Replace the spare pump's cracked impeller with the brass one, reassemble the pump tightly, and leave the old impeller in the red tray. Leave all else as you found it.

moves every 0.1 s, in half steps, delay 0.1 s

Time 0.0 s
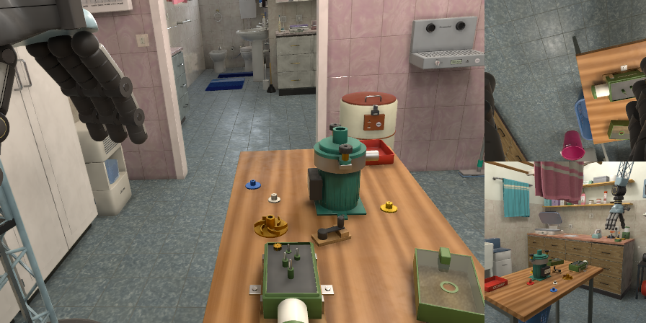C523 R450531340500600500535500594152t500408676i530590678m500590678r470590678e410357368

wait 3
R500498500e494502505
Re491504508
Re487506509
Re485506510
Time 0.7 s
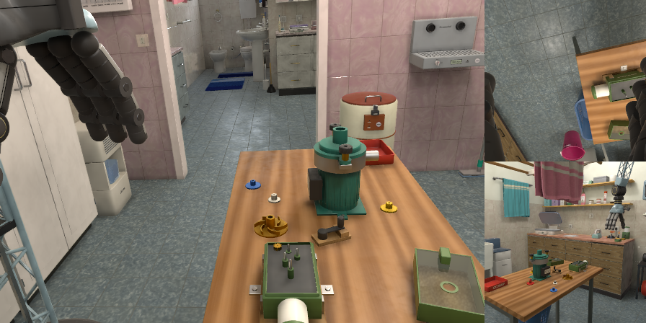C523 R450531340500600500535500594152t500408676i530590678m500590678r470590678e409358370

Re484510511
Re483510514
Re482512516
Re479514515
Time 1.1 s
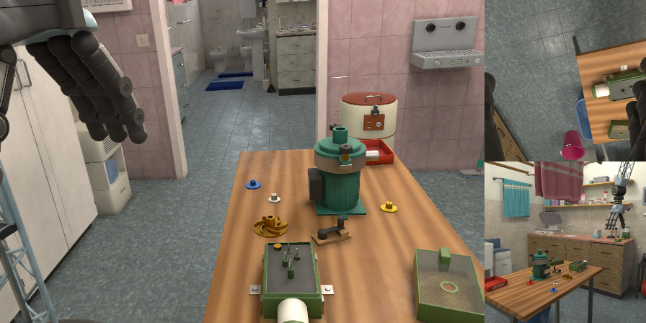C523 R450531340500600500535500594152t500408676i530590678m500590678r470590678e405360372

Re477516517
Re476516518
Re476518518
Re477518520
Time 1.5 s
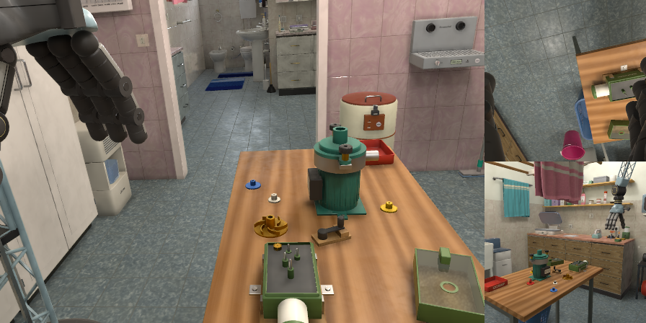C523 R450531340500600500535500594152t500408676i530590678m500590678r470590678e401363375

Re477520520
Re477520520
Re477522520
Re477522520
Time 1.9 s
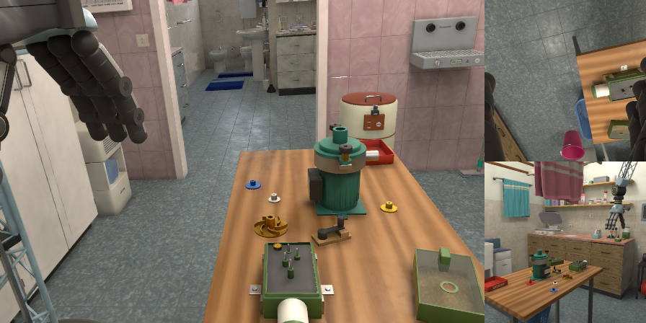C523 R450531340500600500535500594152t500408676i530590678m500590678r470590678e395368380

Re477524517
Re479524518
Re479524518
Re479526518
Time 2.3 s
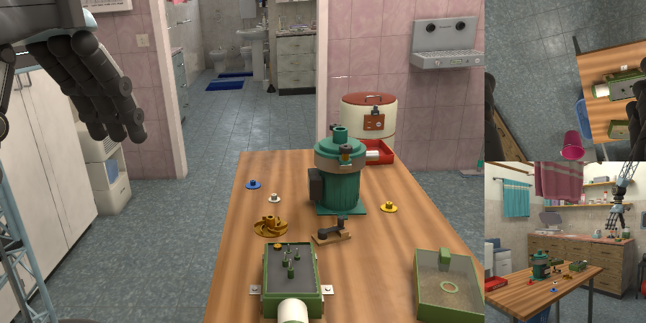C523 R450531340500600500535500594152t500408676i530590678m500590678r470590678e390373384

Re482524516
Re485520513
R500502500e489518509
Re492516509
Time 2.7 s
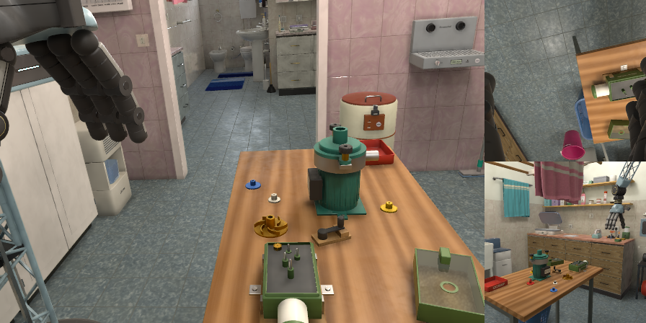C523 R450531340500600500535500594152t500408676i530590678m500590678r470590678e386378387

hold
Re495508504
hold
hold
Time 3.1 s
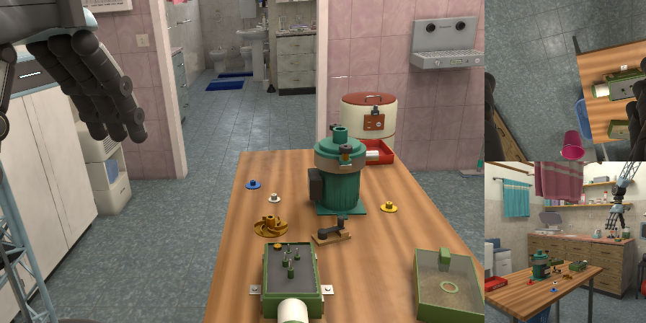C523 R450531340500600500535500594152t500408676i530590678m500590678r470590678e385379389

hold
R500502500
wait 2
B502500501
B510500507
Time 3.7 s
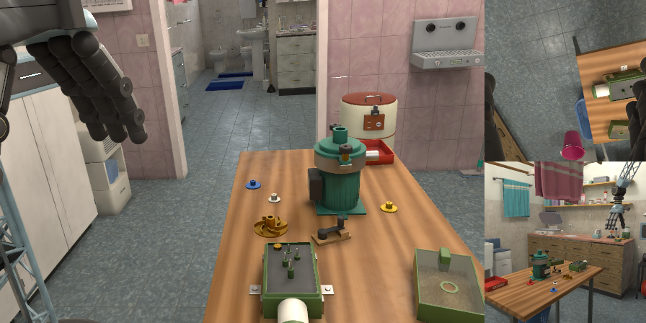C523 R450531340500600500535500594152t500408676i530590678m500590678r470590678e386379388

B523500516
B536501526
R507502502 B547501534
B555502539
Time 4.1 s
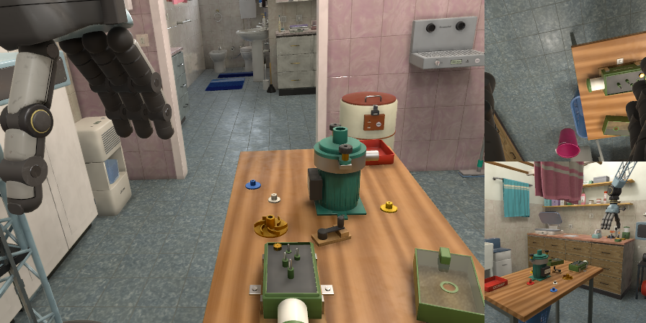C523 R462531342501600500530500595152t500408676i530590678m500590678r470590678e395379388

B560502543
R503502500 B563503545
B562503544
B558502540
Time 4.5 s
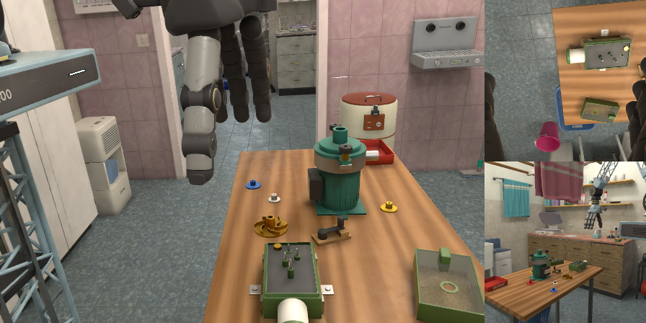C523 R502531355500600500516500599152t500408676i530590678m500590678r470590678e433379391

B551502534
B542501530
B530501521
R496498498 B516501511
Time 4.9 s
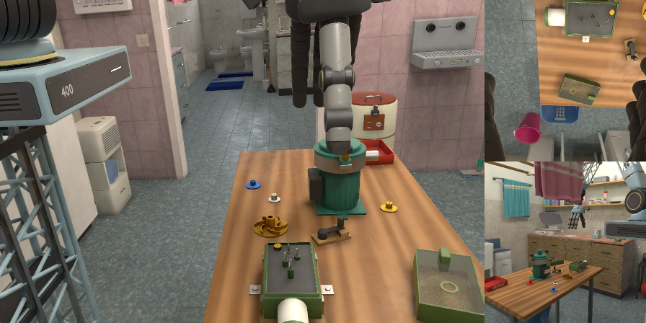C523 R529531366500600500507500600152t500408676i530590678m500590678r470590678e454379394

R495498497
hold
hold
hold
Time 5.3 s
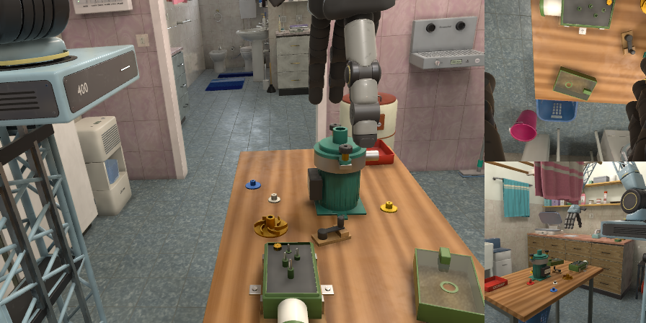C523 R531531367500600500505500600152t500408676i530590678m500590678r470590678e455379394

B500500500
R498500501
R498504504500500503500
R496512511501500504500
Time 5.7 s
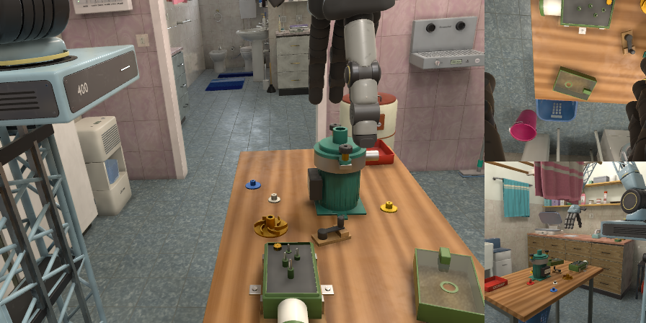C523 R531531367500600500505500600152t500408676i530590678m500590678r470590678e455379394

R496518517502498506500e511508488
R494524524501498507500e513512481
R492528528501498510500e518514482
R492532533502498511500e523516480
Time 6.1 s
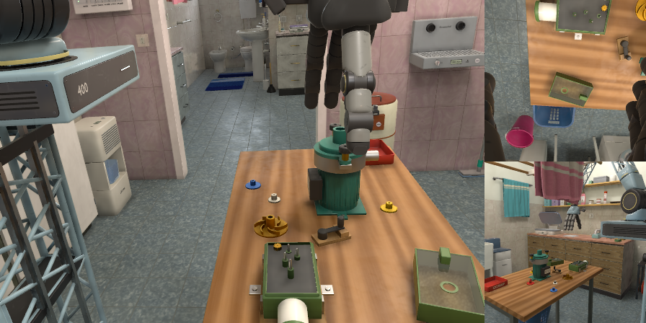C523 R530534371496600501505499600152t500408676i530590678m500590678r470590678e457381393

R491534539502498511500e525518476
R488536542500496513500e526522472
R487538543500496513500e528526468
R488538547500496513500e530528467
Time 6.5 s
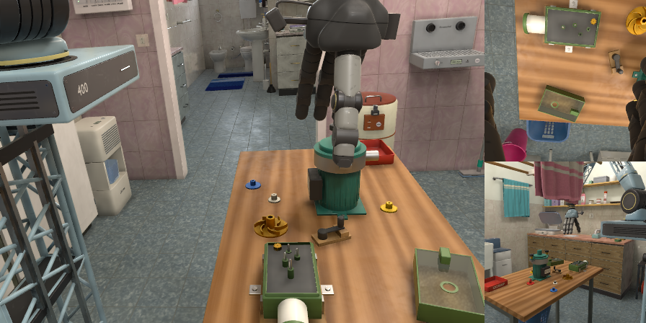C523 R528542379487599501503499600152t500408676i530590678m500590678r470590678e463385388

R488536550500496513500e530530464
R489536552499496511500e529534460
R492532552499496508500e526536457
R495528552498496507500e525538455
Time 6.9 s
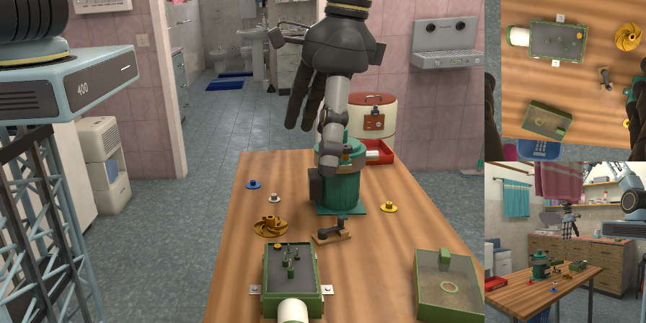C523 R525551390477597499499500600152t500408676i530590678m500590678r470590678e470394378

R499524551500496506500e523540454
R502520551500496503500e522540452
R506514550499498498500e519540452
R510510549497498497500e516542452
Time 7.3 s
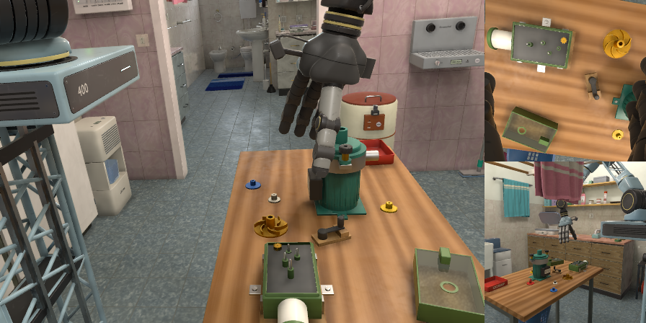C523 R524555402474597497496502600152t500408676i530590678m500590678r470590678e475402369

R515506548499498496500e514544451
R518500545501500492500e511542451
R521494543501502489500e507540452
R523490539501502489500e505540454
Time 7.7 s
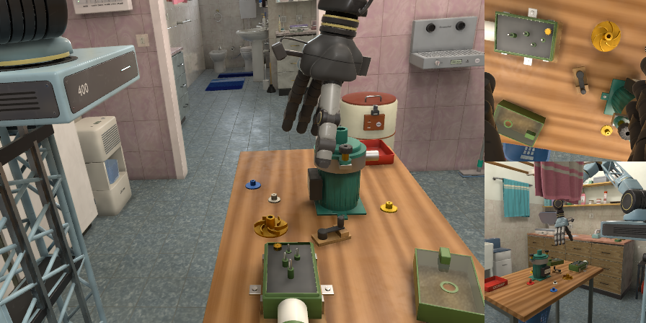C523 R527556410478597496496503600152t500408676i530590678m500590678r470590678e478409361

R527488538501504489500e503540458
R529484533502504487500e502536462
R526482528502506487500e499532462
R525480523502506487500e498528467
